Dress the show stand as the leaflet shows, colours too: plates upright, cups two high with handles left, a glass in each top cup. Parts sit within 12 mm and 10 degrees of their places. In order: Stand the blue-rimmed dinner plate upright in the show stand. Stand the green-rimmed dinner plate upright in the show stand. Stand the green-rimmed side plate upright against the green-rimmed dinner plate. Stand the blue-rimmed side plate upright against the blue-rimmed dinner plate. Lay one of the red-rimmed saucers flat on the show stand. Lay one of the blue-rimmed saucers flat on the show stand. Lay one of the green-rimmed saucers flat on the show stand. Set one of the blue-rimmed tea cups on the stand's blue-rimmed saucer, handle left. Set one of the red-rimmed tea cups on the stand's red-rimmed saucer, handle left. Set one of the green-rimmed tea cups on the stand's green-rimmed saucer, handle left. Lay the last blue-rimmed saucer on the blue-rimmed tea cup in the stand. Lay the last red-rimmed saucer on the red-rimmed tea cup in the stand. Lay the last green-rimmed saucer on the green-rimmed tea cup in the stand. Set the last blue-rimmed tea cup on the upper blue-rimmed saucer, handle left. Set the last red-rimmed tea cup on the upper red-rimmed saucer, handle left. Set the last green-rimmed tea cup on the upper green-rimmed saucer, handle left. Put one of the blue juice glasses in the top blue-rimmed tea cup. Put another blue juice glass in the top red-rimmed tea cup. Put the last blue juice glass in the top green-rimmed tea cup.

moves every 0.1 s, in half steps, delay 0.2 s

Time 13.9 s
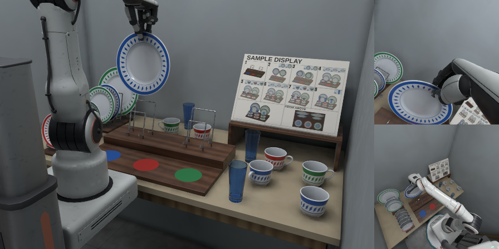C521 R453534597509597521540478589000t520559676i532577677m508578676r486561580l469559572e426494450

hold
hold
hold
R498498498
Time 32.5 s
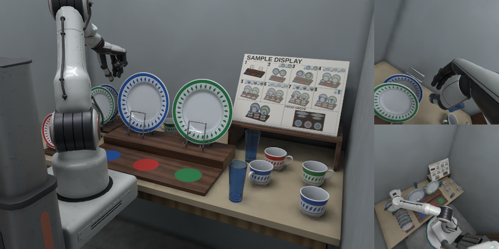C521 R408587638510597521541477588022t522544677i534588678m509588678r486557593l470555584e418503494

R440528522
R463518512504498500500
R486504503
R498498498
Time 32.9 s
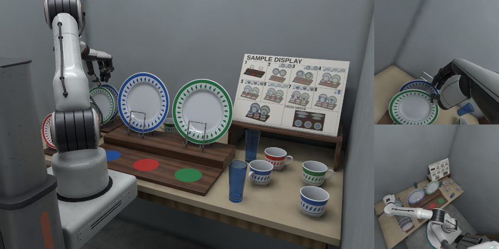C521 R392594644512596524540474588022t522544677i534588678m509588678r486557593l470555584e410509504

R502496498502500500500
R502498498
hold
hold
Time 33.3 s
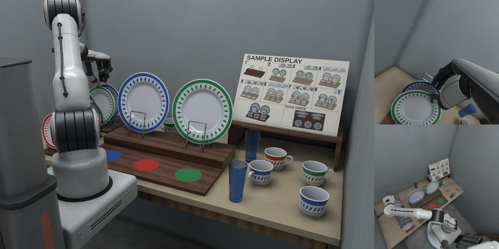C521 R391594645512596525540472587022t522544677i534588678m509588678r486557593l470555584e410510505

hold
R502496496
hold
R502496496
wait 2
R500504496
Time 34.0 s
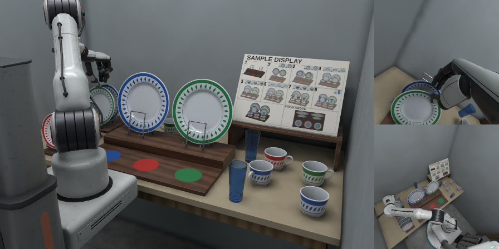C521 R392594645512596525540472587022t522544677i534588678m509588678r486557593l470555584e410510504

R501512494
R499522490500500502500
R499530490
R499532492
R499528494t500504500i500499501m500497500
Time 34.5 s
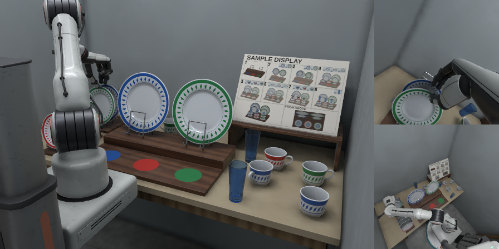C521 R391597644511596525540473587022t522544677i534588678m509588678r486557593l470555584e410510504

R500520496t500506500i500496501m500495500
R502510498t500506500i500495500m500495500
R502502498t500506500i499493500m500495500
Rt500505500i500494500m500495500
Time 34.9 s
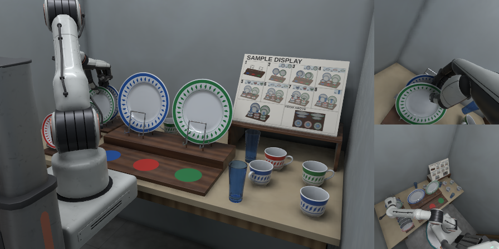C521 R391604643511596525540473587017t522548677i534586679m509586678r486557593l470555584e409511506

Rt499505500i500494500m500495500
Rt499505500i500493500m500494500
Rt500505500i500496500m500494500
Rt501508497i499495498m499497498
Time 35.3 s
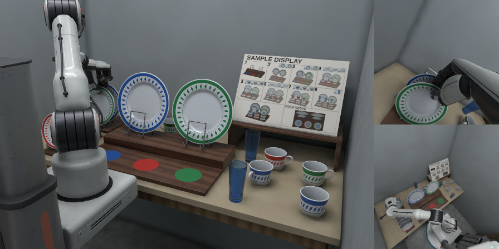C521 R391604643511596525540473587004t522554677i534579679m509579678r486557593l470555584e409511506

Rt503523491i497489495m498491494r500501497l501501497
Rt504536483i495482491m498485490r500500496l501501496
Rt505538482i495481491m499483490r500500496
Ri495480491m499482490r500500496l501501496
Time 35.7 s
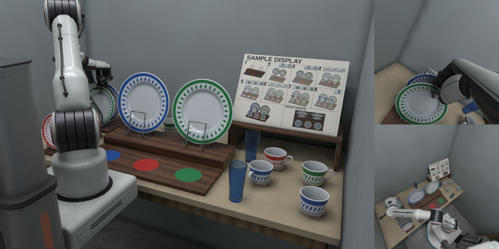C521 R391604643511596525540473587000t521557677i534577679m509577678r486557593l470555584e409511506

Rr500500496
Rm498482491r500501496l501501497
Rr500501496l500501497
hold
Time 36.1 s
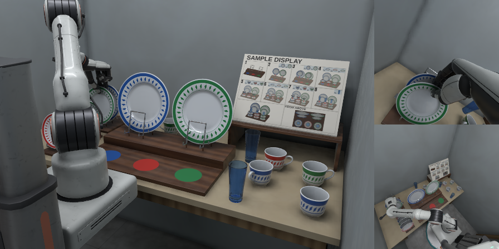C521 R391605643511596525540473588000t521558676i534576678m509577677r486557587l470557578e409511506

Rr500501496l500501497
hold
Rr499501497l500501497
hold
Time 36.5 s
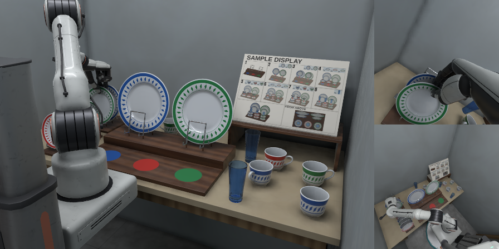C521 R391605643511596525540473588000t521558676i534576678m509577678r486558583l470558575e409511506

Rr499502499
hold
R500494498
R500490496
R501478494
R499460488
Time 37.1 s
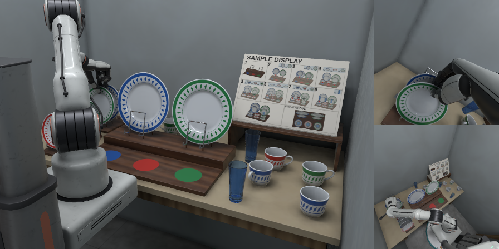C521 R391604643511596525540473588000t521558676i534576678m509577678r486560580l469559572e409511506

R502440478502502500500
R507422465502506502500
R517412451502510504500
R524410442502510504500
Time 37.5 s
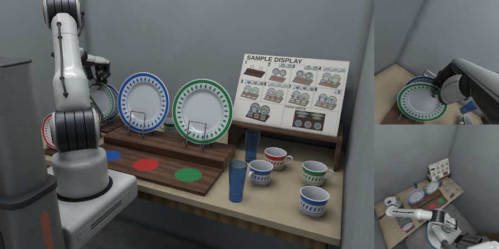C521 R391597641511596525541472587000t521558676i534576678m509577677r485560580l469559572e410508502

R533414433502510504500
R539424425499508506500
R550436422497506506500
R558446421495504506500
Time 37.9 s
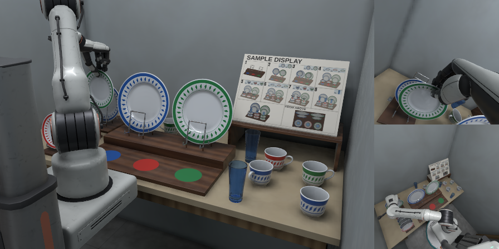C521 R396579630510596527548472583000t521558676i534576678m509576677r485560580l469559572e415500488

R566458422493502505500
R576470423491500505500
R585482428491498505500
R591492432492496503500
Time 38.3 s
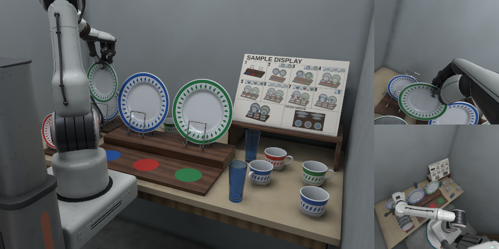C521 R407567614506597525551475582000t521558676i534576678m509576677r485560580l469559572e422495470

R595500437492494503500
R594504441494494503500
R598508441496496504500
R598510443496496502500
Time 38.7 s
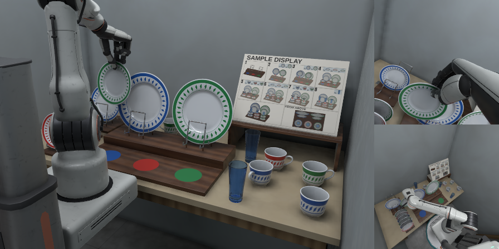C521 R425566599502598520549481585000t521558676i534576678m509576677r485560580l469559572e427494453

R596512445494496499500
R596514445494496499500
R596516445496496500500
R596516445496496498500
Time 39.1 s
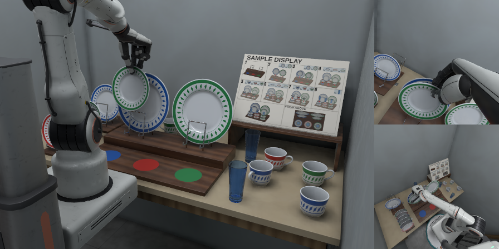C521 R446568587499598518546485587000t521558676i534576678m509576677r485560580l469559572e425495442

R592516445
R592516445498498498500
R590518444498498496500
R588518444500498496500
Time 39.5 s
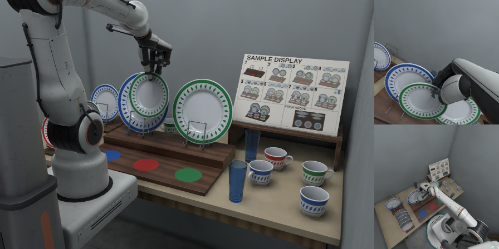C521 R467572576498599516544486589000t521558676i534576678m509576677r485560580l469559572e420496439

R584520444503498494500
R581518448505498492500
R575516451505498490500
R571514453507500489500
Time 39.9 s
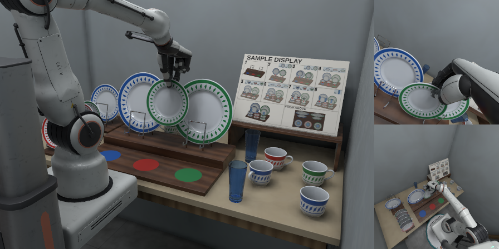C521 R486576564500598518542484589000t521558676i534576678m509576677r485560580l469559572e415496441

R562516458509502489500
R552514465509502489500
R537512475509502489500
R524506484507502491500
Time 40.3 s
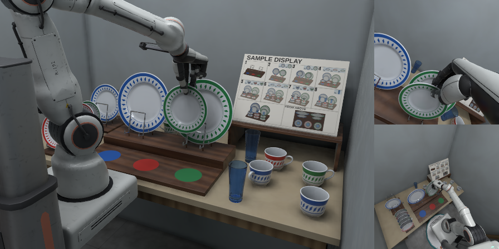C521 R502579554507597524540476588000t521558676i534576678m509576677r485560580l469559572e412496445

R511502491
R504500496
R500500500498500498500
R500498500
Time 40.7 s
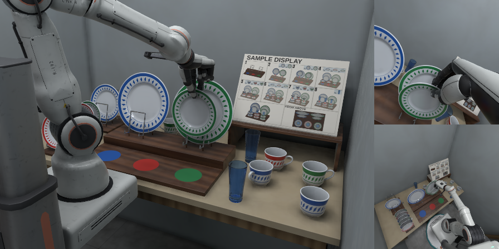C521 R508581551512595529540469586000t521558676i534576678m509576677r485560580l469559572e412496446

hold
R500500500
R502508504
R503522508
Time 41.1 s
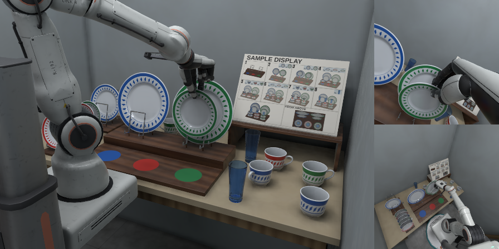C521 R508582551513595528539469587000t521558676i534576678m509576677r485560580l469559572e412496446

R505532513
R507538513
R507536513502502500500
R507530511
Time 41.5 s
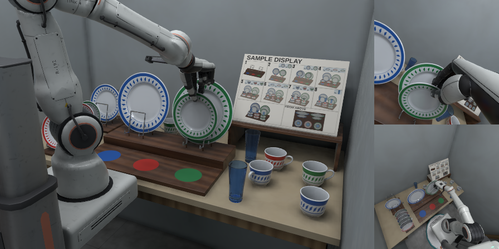C521 R509586552513595528539469587000t521558676i534576678m509576677r485560580l469559572e415495448

R503520508502500500500
R501512506t502519493i497490496m499491496
R502506504t500499500i500499500m500499500
Ri500501500m500501500
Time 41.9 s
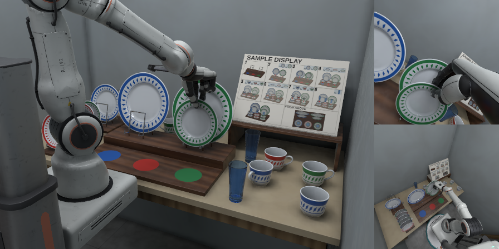C521 R510593555513595528540469586000t521558676i534576678m509577678r485560580l469559572e420494451

R500498500t500499500i500501500
Rt500499499i500502499m500502499
Rt500498499i500502499m500502499
Rt500492500i500509500m500509500r500499502l501498504
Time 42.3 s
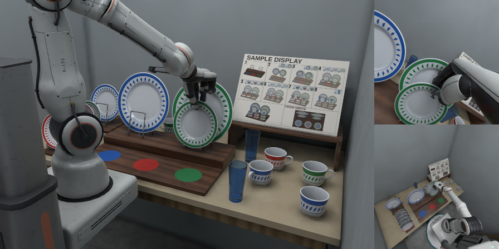C521 R511594556513595528540469586002t521555677i534578679m509579678r485560580l469559572e421494452

Rt500492500i500508500m500508500r500497509l500498505
Ri500505500m500505500r501498508l500498508
Rt500498500r501499504l500498506
Rr500500503l500500504
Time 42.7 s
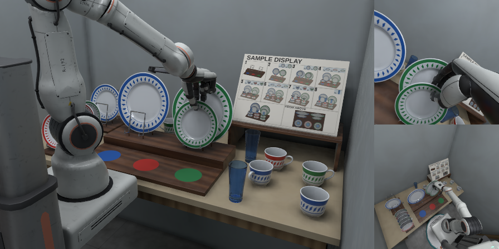C521 R510594556513595528540469586017t521548676i534586678m509586678r486559584l469557575e421494452

R498504500r499500503l501500502
Rl501500502
Rr500500503l501500502
Rr500500503l501500502
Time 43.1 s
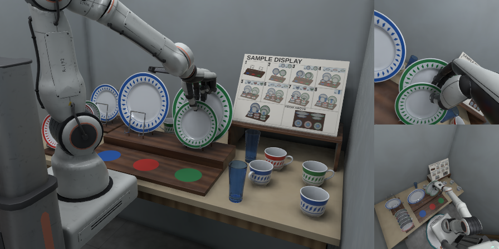C521 R510594556513595528540469586020t521546676i534587678m509587678r486558590l469556582e421494452

Rl501499501
hold
R500494500
R500486500
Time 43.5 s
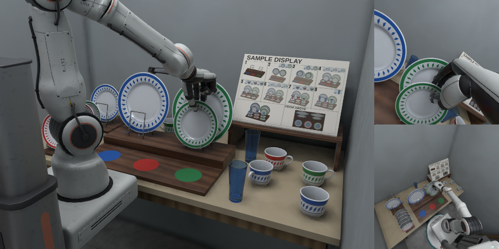C521 R510595556513595528540469586020t521546676i534587678m509587678r486558593l470556584e421494452

R502472500
R504460502
R502450504498500500500
R493446505t500499500i500501500m500501500
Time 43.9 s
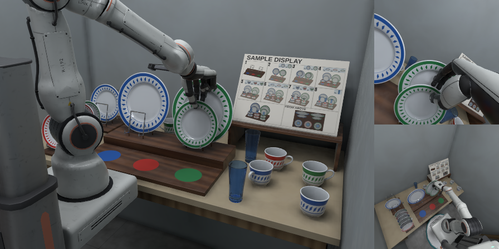C521 R510591556513595529540469586020t521546676i534587678m509587678r486558593l470555584e420494451

R477444512498498502500
R460450520497498506500
R442456535495496506500
R429462545495496506500
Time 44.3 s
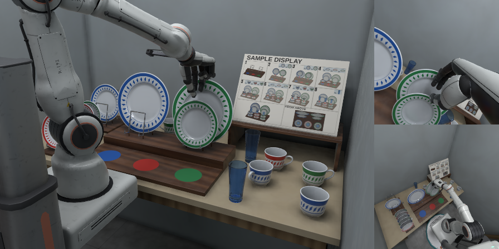C521 R507579558512595527540470587021t521545676i534588678m509588678r486558593l470555584e416495448

R422466557495496506500
R422472563495496506500
R419476566497496506500
R419478566497496506500
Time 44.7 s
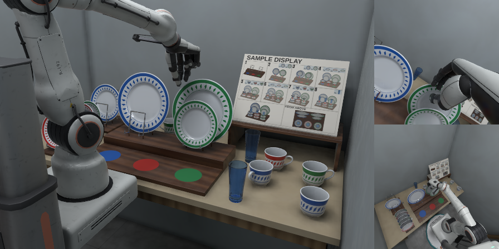C521 R492572569508597524538475589022t521545676i534588678m509588678r486558593l470555584e415495443

R419480568
R419482568500498504500
R417486568
R415486566
